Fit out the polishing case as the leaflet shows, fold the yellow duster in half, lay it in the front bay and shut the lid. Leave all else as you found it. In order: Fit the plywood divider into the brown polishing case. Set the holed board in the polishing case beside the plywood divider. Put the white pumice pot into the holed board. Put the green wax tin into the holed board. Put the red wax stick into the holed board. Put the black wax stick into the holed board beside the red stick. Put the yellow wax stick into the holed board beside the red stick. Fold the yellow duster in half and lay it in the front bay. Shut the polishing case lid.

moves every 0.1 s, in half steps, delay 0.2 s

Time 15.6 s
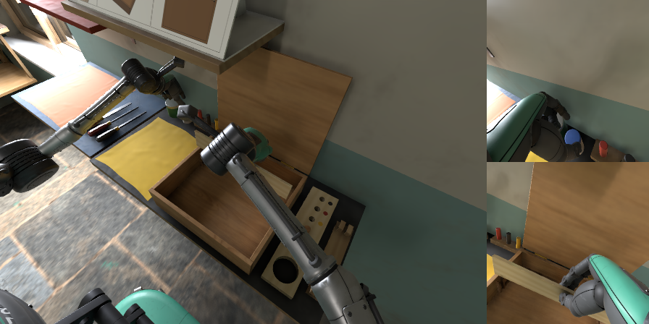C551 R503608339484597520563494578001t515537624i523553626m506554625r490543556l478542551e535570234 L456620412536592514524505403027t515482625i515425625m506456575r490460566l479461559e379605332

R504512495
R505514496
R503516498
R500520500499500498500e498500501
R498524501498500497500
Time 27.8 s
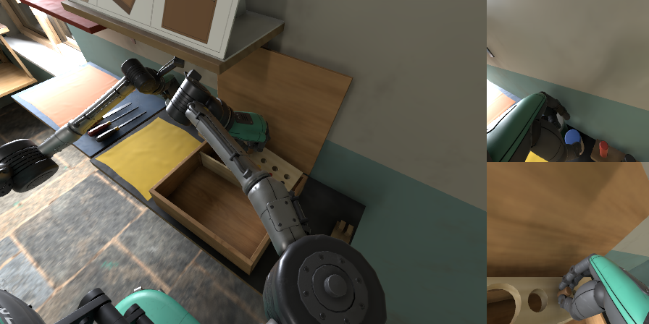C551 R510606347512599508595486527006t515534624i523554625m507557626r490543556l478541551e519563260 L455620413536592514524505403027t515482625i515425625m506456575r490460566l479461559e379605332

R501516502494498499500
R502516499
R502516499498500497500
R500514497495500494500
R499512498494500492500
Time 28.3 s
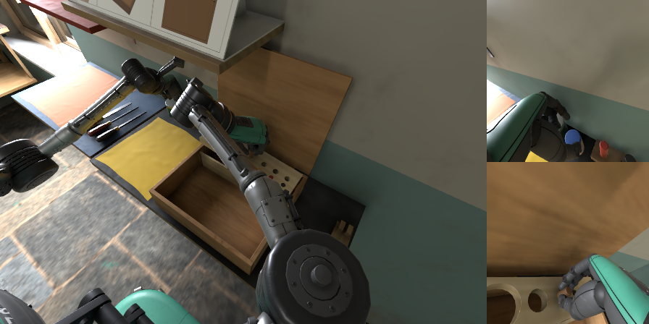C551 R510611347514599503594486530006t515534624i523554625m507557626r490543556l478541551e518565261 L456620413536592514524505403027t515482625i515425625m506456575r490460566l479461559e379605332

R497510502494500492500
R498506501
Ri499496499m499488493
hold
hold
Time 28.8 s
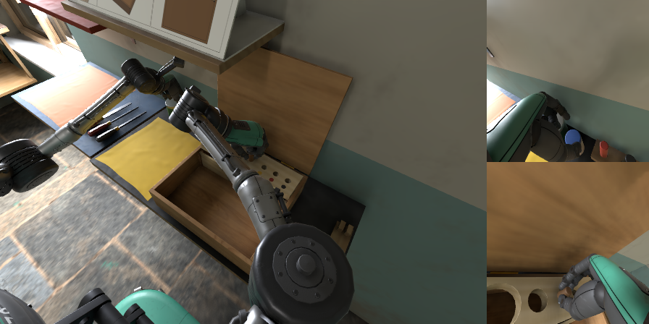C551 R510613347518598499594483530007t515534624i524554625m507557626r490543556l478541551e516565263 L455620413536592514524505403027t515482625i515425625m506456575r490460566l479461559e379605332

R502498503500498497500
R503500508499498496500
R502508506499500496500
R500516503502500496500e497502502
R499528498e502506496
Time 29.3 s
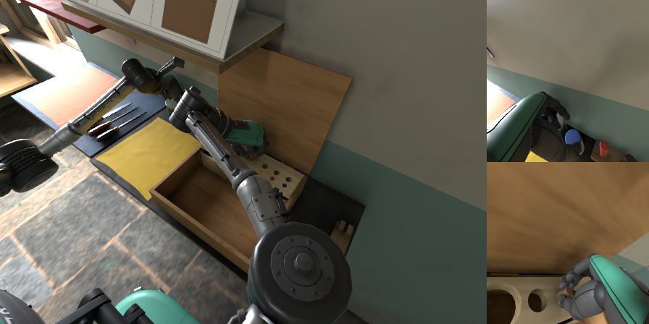C551 R511613348520598499593481531007t515534624i524554625m507557626r490543556l478541551e515566264 L455620413536592514524505403027t515482625i515425625m506456575r490460566l479461559e379605332

R500534497503500498500
R502538499
R500538497
R502530496
R502522496
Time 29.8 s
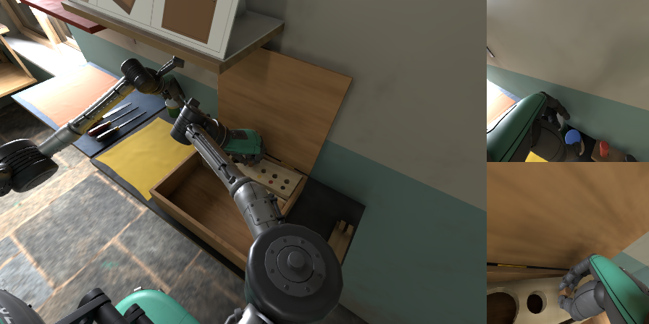C551 R510622348522598501593479531007t515533624i524553625m507556625r490543556l478541551e514569264 L455620413536592514524505403027t515482625i515425625m506456575r490460566l479461559e379605332

R502522496
R503524498m499490496
R503520498
hold
hold
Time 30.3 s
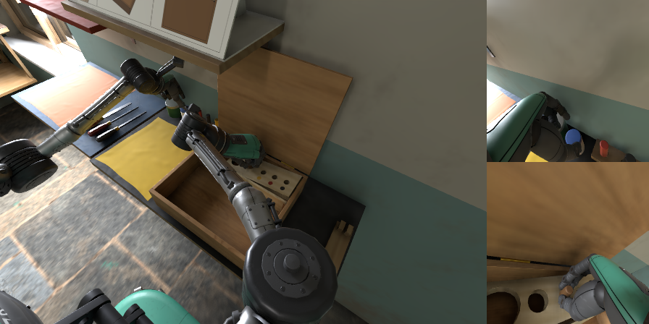C551 R510624348522598502593478531007t515534623i524554625m507557625r490543556l478541551e514570264 L455620412536592514524505403027t515482625i515425625m506456575r490460566l479461559e379605331

R502498499
R502480499500500500500
R500466500t499516495i499494498
R499452498e504474499
R499450498e503472500
R499452498e505474496
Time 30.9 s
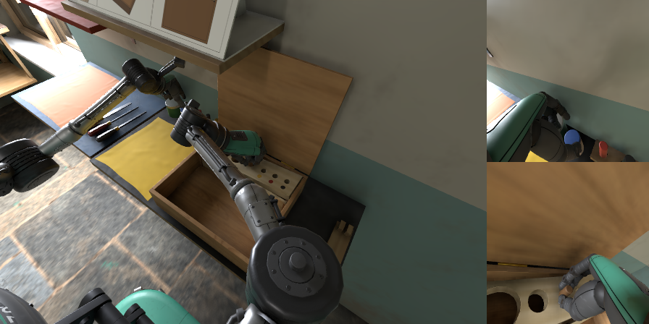C551 R510618348522598502593479531007t515534624i524554626m507557626r490543556l478541551e515568263 L456620413536592514524505403027t515482625i515425625m506456575r490460566l479461559e380605332

R500456500m499488494
R500456500
R499460498
R499464498
R499472498
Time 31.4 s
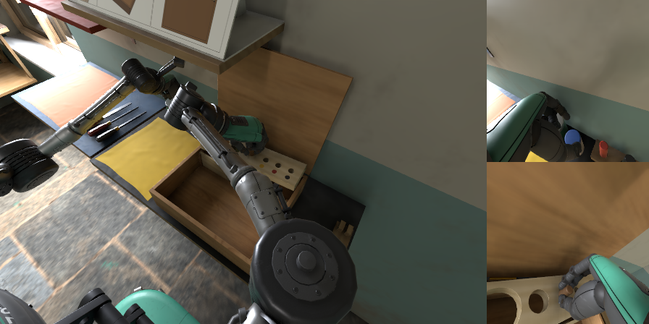C551 R510606348522598502593479531007t515534624i524554625m507557626r490543556l478541551e515562263 L456620413536592514524505403027t515482625i515425625m506456575r490460566l479461559e379605332

R500480500
R500490500
hold
hold
R499504498502500503500
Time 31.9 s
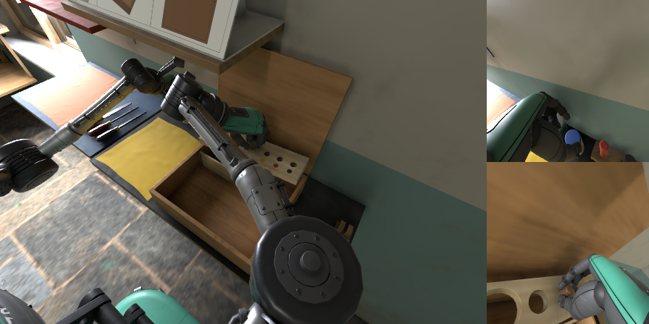C551 R510603348522598502593479531007t515534624i524554625m507557626r490543556l478541551e515561263 L455620413536592514524505403027t515482625i515425625m506456575r490460566l479461559e379605332

R500510497503502508500
R502512496503504510500
R502512496503506510500
R500512497503506510500
R500512497503504510500
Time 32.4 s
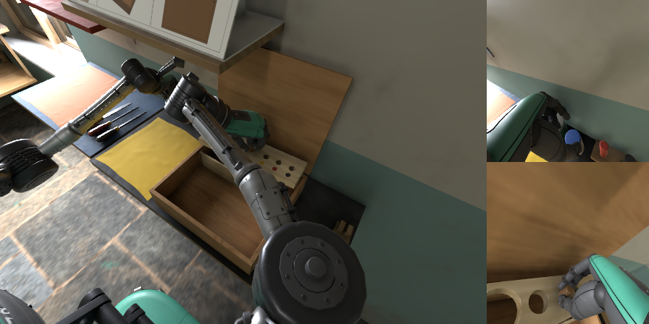C551 R510606348516599504595484528007t515534624i524554625m507557626r490543556l478541551e517563262 L456620413536592514524505403027t515482625i515425625m506456575r490460566l479461559e379605332

R500510497503504510500
R500510497503504508500
R500512497
R502516499
R502516499499500498500e498500501
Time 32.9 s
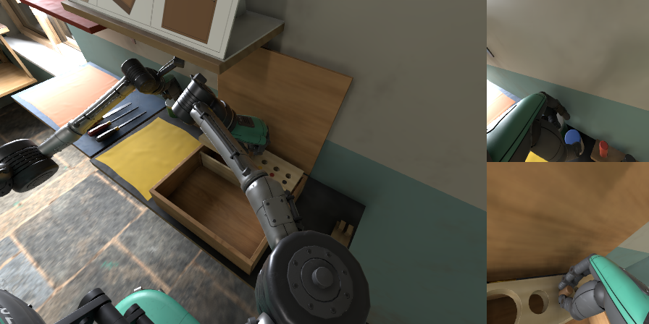C551 R510610347508599506597490524007t515534624i524554625m507558626r490543556l478541551e518565261 L456620413536592514524505403027t515482625i515425625m506456575r490460566l479461559e379605332

R502514499496500495500t501516495
R500512500494500492500
R499512498494500492500
R497506500496500495500
R500500500
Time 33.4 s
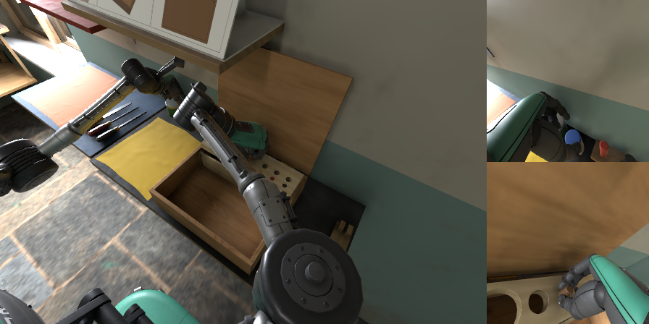C551 R510614347513599502596487525007t515534624i524554625m507557626r490543556l478541551e516566262 L455620413536592514524505403027t515482625i515425625m506456575r490460566l479461559e379605331

hold
hold
R502498503
R504500505500498500500
R502508503
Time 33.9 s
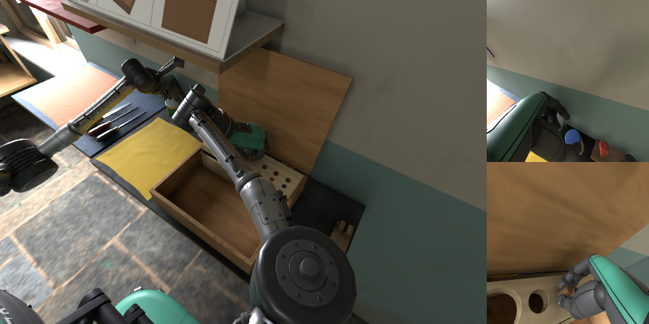C551 R511614348513599502596487525007t515534624i524554625m507557626r490543556l478541551e516566263 L455620413536592514524505403027t515482625i515425625m506456575r490460566l479461559e379605331

R500518500503500498500
R500528500
R500534500
R500536497502500499500
R500536497
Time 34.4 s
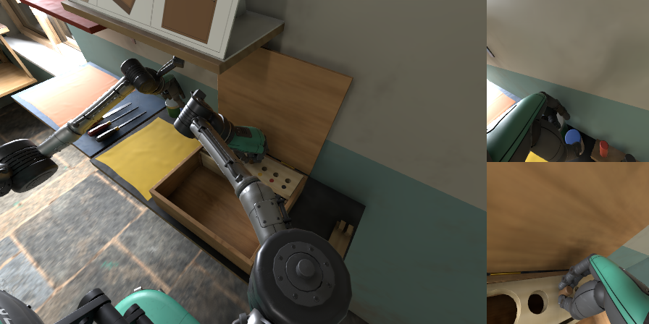C551 R511619348514599503596485525007t515533624i524553625m507557626r490543556l478541551e516569263 L455620413536592514524505403027t515482625i515425625m506456575r490460566l479461559e379605331

R500530497
R500522497
R500516497
R500508500
R500502500
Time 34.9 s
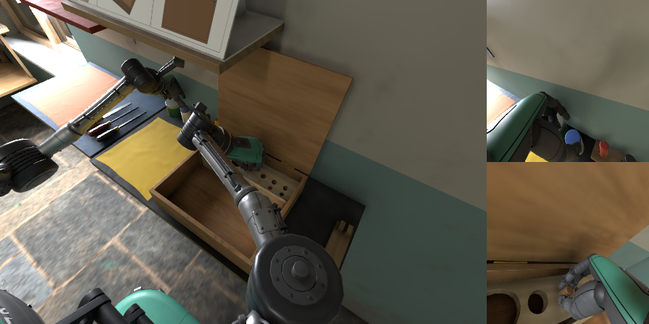C551 R511627348515599504596485525007t515533624i524554625m507557626r490543556l478541551e515573262 L456620413536592514524505403027t515482625i515425625m506456575r490460566l479461559e379605331

hold
R499498498
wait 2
L498504497
L496510495500498500500
Rt501517494 L496518495
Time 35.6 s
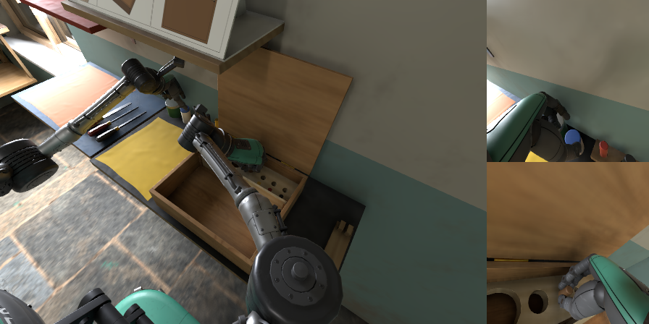C551 R511627348514599504596485525007t515534624i524554625m507557626r490543556l478541551e515573262 L455620413536592514524505403027t515482625i515425625m506456575r490460566l479461559e379605331

L498522494
L499524496
L499520498
L499516498
L499512498
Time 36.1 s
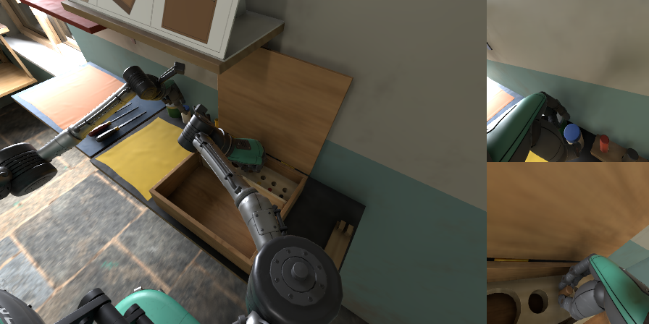C551 R511627348514599504596485525006t515534624i524554625m507557626r490543556l478541551e515573262 L455626412536592514525505403027t515482625i515425625m506456575r490460566l479461559e378607330

hold
L500502500
hold
hold
hold
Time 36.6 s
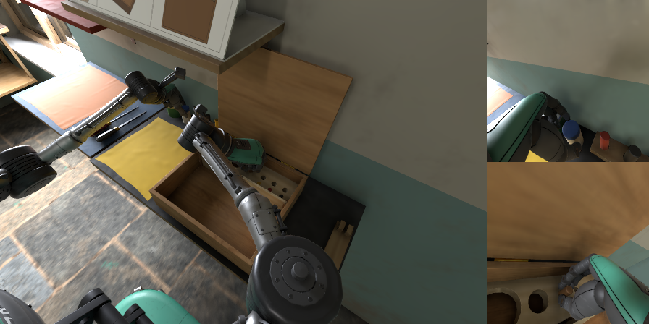C551 R511627348514599504596485525006t515534624i524554625m507557626r490543556l478541551e515573262 L455627411536592514525505403027t515482625i515425625m506456575r490460566l479461559e378608329

hold
L499498498
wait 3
Rt501509497i499497498m499494497 Lt500495500i500505500
Rt501500500i500499500m500499500
Rt500499500i500501500m500501500 Lt500495500i500505500
Rt500498500i500502500m500502500 Lt500495500i500505500
R500500500t500498500i500502500 L500498500t500495500i500505500
Rt500498500i500503500m500503500 Lt500495500i500505500
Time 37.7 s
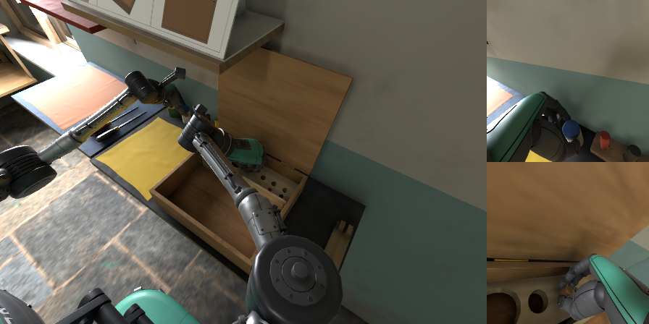C551 R511627348515599504596485525010t515532624i525555626m507559626r490543556l478541551e515573262 L455627411536592514525505403019t515477625i515430626m506456575r490460566l479461559e378608329

Rt500493500i500511500m500509499r500498504l500499502 Lt500498499i500503499
R499500498t500492500m500508499r500499503l500498505 Lt500494498i500507498m500500498r500500498l500499499
Rt500491500i499508500r500498507 Lt500489497i501511497m500500497r500500497l501500497
Rt499493500m500501500 Lt501488497m500500497l501499497
R500490500t499494500r500500504l500500502e501488502 L499490498t501488497i502511497m500500497r500500497
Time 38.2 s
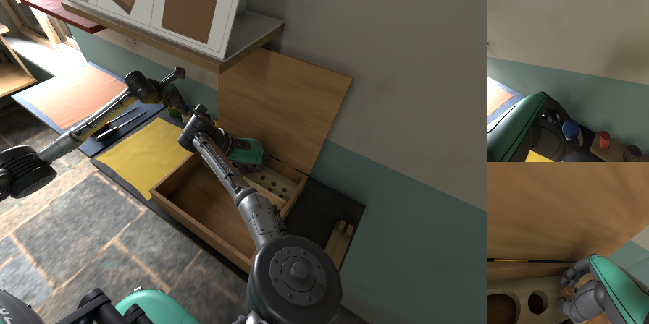C551 R511627348515599504596485525025t515526624i525566625m507567625r490542559l478540554e515573262 L455627411536592514525505403016t515475624i515432625m506456574r490460565l478461559e378608329

R500470500r500500502 L499478498m500500497r500500497l501500498
R509454486501494502500t500500501r500500502l501500502 L504460489500502497500m500500497l500500498
R527456455502484503500t500505501 L513446470502504496500m500500497r500500497l500500498
R546464428506476505500t500506500r500500502l501500502 L523440451502506496500e498496504
R556474414506472505500 L534442432501506494500m500500497r500499497l500499498e503498500
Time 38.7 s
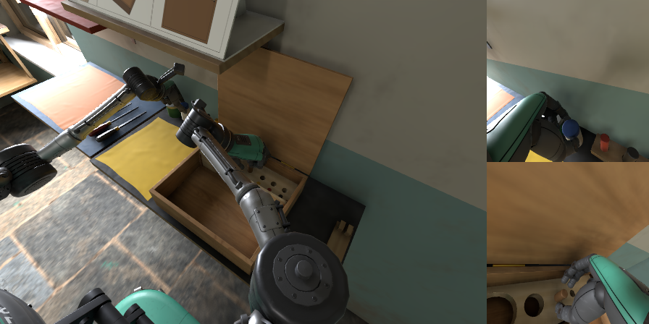C551 R512621346514599505595485528032t515521624i524567626m507567625r490541565l478539558e521569257 L455622410537592514524505403015t515474624i516433625m506456569r490460561l479460555e378607330

R556478411506470505500 L540450423499506496500e510504497
R554478412508468507500 L545458419499506496500t501489498m500500497r500499498l500499498e521506494
R553478411508468507500 L550466420501506494500
R553476411506468505500r500499500 L556470421501506494500
R555480409505468506500e515484352 L562478422499506496500m500499498r499499499l500499499
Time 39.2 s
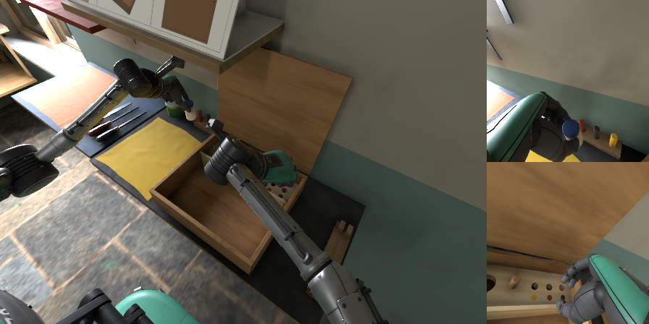C551 R525614324506599514585487551026t515526624i524567626m507567625r490541566l479539559e539566224 L465609392542590513519505402015t515475624i516433625m507456565r490459557l478459552e381608329

R556478411506468508500e499482351 L566484424499506496500
R556478411506470508500e484486355 L567494426501506494500
R553476411508470507500 L568502427501506494500r500498499
R553478411506468505500 L569510429500506493500
R553478411505468506500 L569516432500506493500
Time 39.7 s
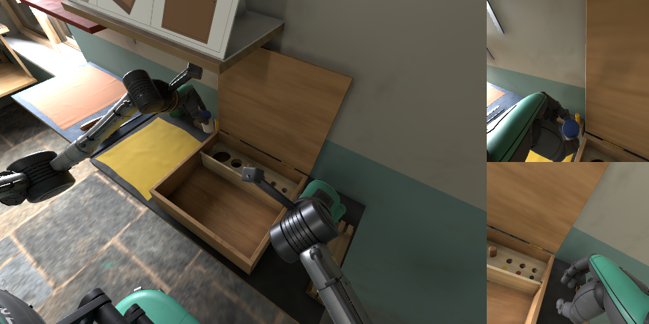C551 R538609302496598520568488572026t515526624i524567626m507567625r490540566l479539559e538563186 L482605372547588511515505401016t515475624i516433625m507455563r490458556l478458551e393610326

R551480417506470505500 L562524439500506493500e529510479
R545480429506474505500 L549528451501508494500
R534484445505480504500 L531530467501506494500
R525488459502484503500 L514532485
R515494474501490502500 L503524498500502497500
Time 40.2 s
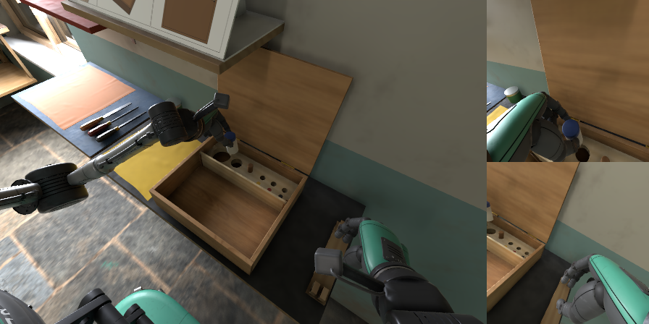C551 R550603281486596523549486586026t515526624i524567626m507567625r490540566l479539559e527561165 L498610356552585509509505401016t515475624i516433625m507455563r490457556l478458551e400613320

hold
R500500497500498500500 L498502501
hold
hold
hold
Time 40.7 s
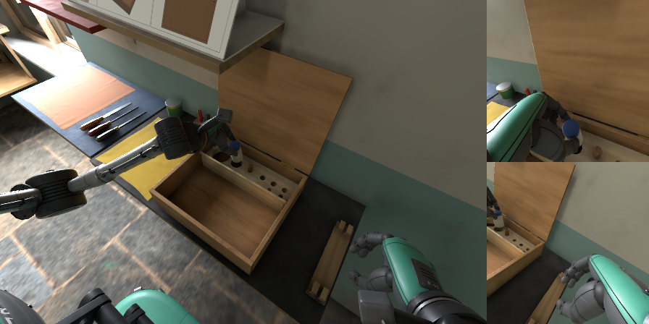C551 R553602276483596524543486589026t515526624i524567626m507567625r490540566l479539559e526561163 L499614355553584508508505400016t515475624i516433625m507455563r490457556l478458551e398615319

hold
hold
R498500501
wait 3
L499506496
L500512493
L501516492
L501512494
L500510497
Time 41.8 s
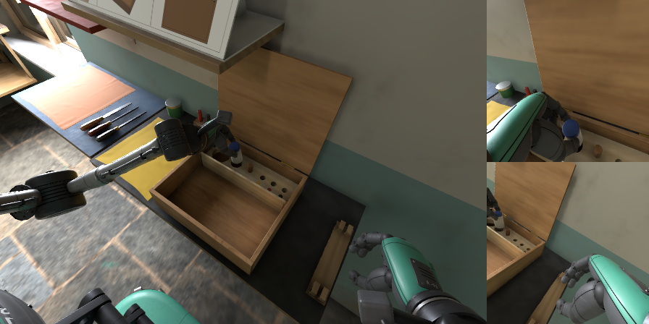C551 R553603277483596523543486589026t515526624i524567626m507567625r490540566l479539559e526561163 L499616354554584508508505400016t515475624i516433625m507455563r490457556l478458551e398615318

L500508500
L496506501t502488497
L492504499
L494502499499498506500
L502500499498500511500
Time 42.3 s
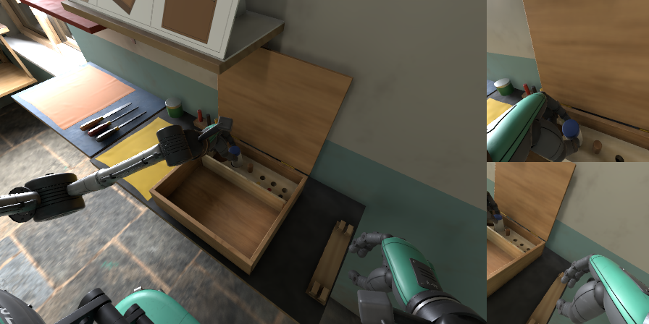C551 R553603277483596523543486589026t515526624i524567626m507567625r490540566l479539559e526561163 L498618354553584508508505400016t515474624i516433625m507455563r490457556l478458551e397616318

L510500500498500514500e522478513
L513506500496500515500e522474519
L513510500498500517500e523474518
L511516502498500517500e521478512
L507518500e511488504
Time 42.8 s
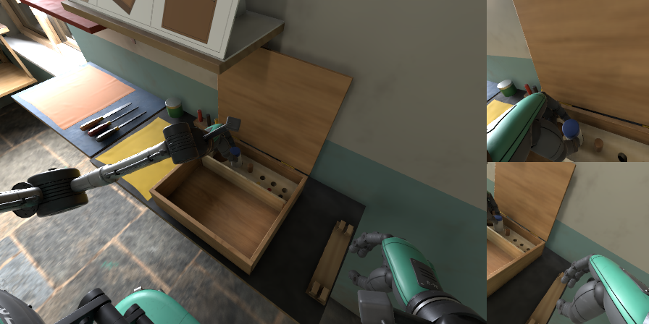C551 R553603277483596523543486589026t515526624i524567626m507567625r490540566l479539559e526561163 L499620354544589507508504400016t516474624i516433625m507455563r490457556l478458551e402612321

L503522500
R499500498 L499520498
L498514501
L500506500
hold
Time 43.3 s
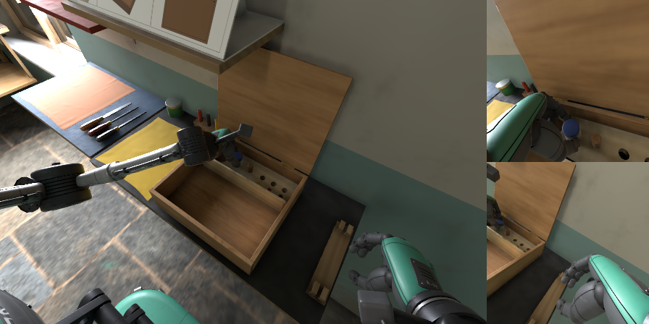C551 R553603277483596523543486589026t515526624i524567626m507567625r490540566l479539559e526561163 L500625354539592506508504400015t516474624i516433625m507455563r490457556l478458551e402611321

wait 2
Lt500494499i500506499
Lt499500500i500501500
Lt500501500i500499500
Lt500502500i500498500
Lt501502500i501498500
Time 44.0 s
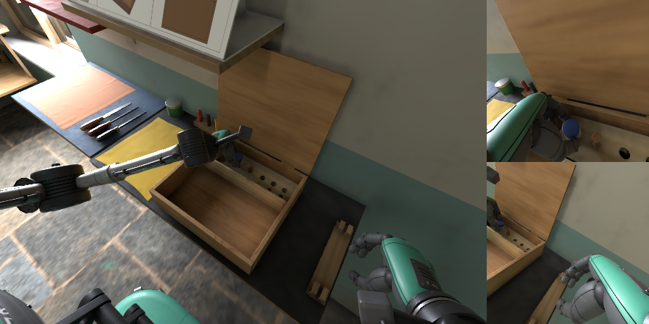C551 R553603276483596523543486589026t515526624i524567626m507567625r490540566l479539559e526561163 L500625354539592506508504400017t515475624i515432625m507455563r490457556l478458551e402611321

Lt500503500i500497500
Lm500500501r500501501l500500501
Lm500501505r500502504l500502504
Li500499500m500501506r500501503l500501503
Lm500500506r500502506l501502505
L500488500i500499500m500500506r500501504l500500503
L500466500m500500505r500500504l500500503
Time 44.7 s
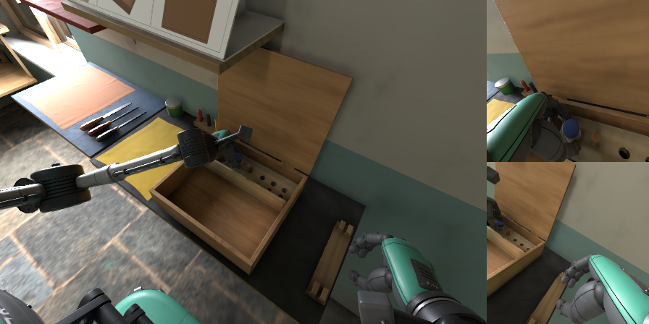C551 R553603276483596523543486589026t515526624i524567626m507567625r490540566l479539559e526561163 L500626354539592506508504400022t516479624i515428625m507456568r490458559l478460554e402611321

L485454514501498502500m500500504r500500503l500500502
L459460538501490504500
L435474561502484506500r500500502l501500501
L426482572503482508500r500500502l501500501e460488527
L426490575505482506500e460488527
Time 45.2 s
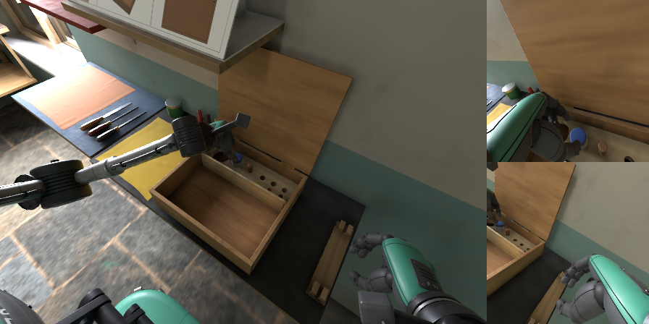C551 R553603276483596524543486589026t515526624i524567626m507567625r490540566l479539559e526561163 L493617361536593510514505401023t516479624i515427625m507456574r490459565l478460558e400609324

L428492578505482506500e462488523
L430496580503482508500l500501501e464490519
L432498580503480508500e469486518
L432502580505480506500
L434504582505482506500
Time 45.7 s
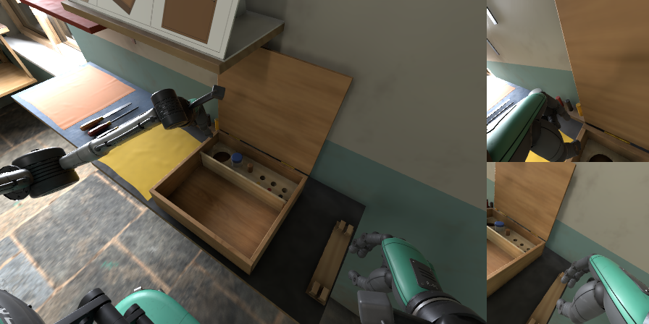C551 R553603276483596523543486589026t515526624i524567626m507567625r490540566l479539559e526561163 L474616382528594518529509405023t516479624i515427625m507456574r490459566l479461559e391606330

L435508583503482508500
L436510582503482508500
L436512582505480506500
L436514582505480506500e485482514
L442514576504482505500e488480514
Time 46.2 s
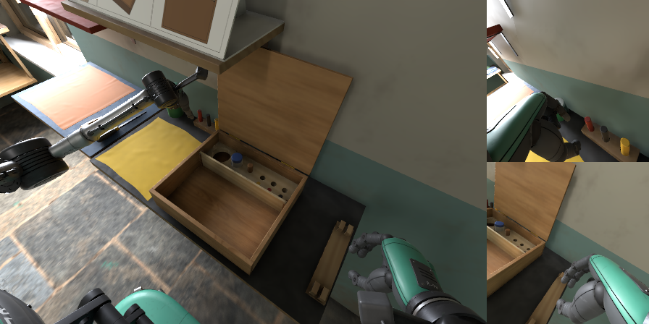C551 R553603276483596523543486589026t515526624i524567626m507567625r490540566l479539559e526561163 L457618404519595525544514411023t516479624i515427625m507456574r490459566l478461560e385602333

L449512565504486505500
L459510553504488505500
L470506540502490503500
L482504523501494502500
L493502510
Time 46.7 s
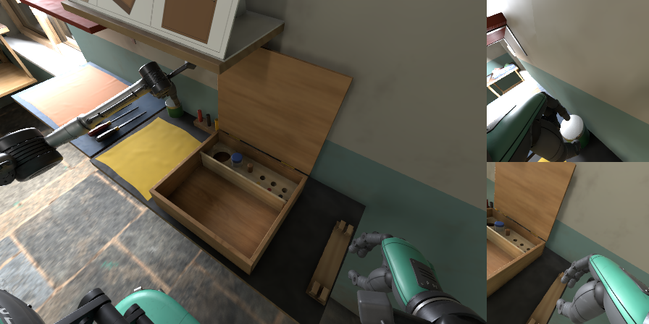C551 R553603277483596523543486589026t515526624i524567626m507567625r490540566l479539559e526561163 L444621420512595529554518418023t516479624i515427625m507456574r490459566l478461560e384598335

hold
hold
hold
hold
L499504498t500503500i500497500
L499508498t500509500i500492500
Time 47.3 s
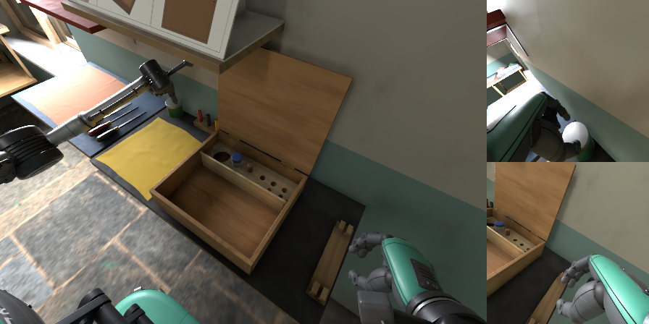C551 R553603276483596523543486589026t515526624i524567626m507567625r490540566l479539559e526561163 L443621421511595529555519418023t516479624i515427625m507456574r490459566l478461560e385598336

L497512500t500514500i500487500
L497514500502498499500t500512500i500489500
L497516500
L499516498
L499516498i500499500
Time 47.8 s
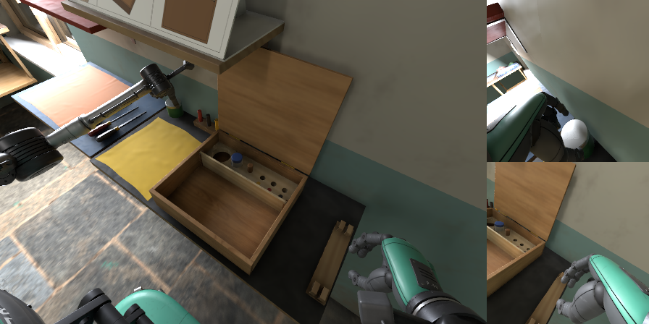C551 R553603276483596523543486589026t515526624i524567626m507567625r490540566l479539559e526561163 L443625421511595530555519419044t515493624i515413625m507456574r490459566l478461560e384600335

L499516498
L500514500
L500512500
L500510500
L500508500
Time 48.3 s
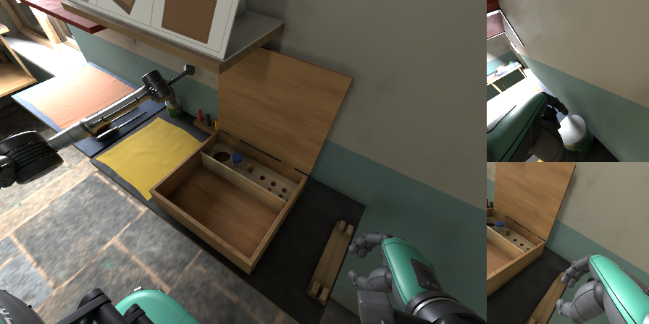C551 R553603276483596523543486589026t515526624i524567626m507567625r490540566l479539559e526561163 L443628421511595530555519419045t516494624i515413625m507456574r490459566l478461560e384601334

hold
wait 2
Lt500496500i500505500
hold
Lt500496500i500505500
Lt500496500i500505500
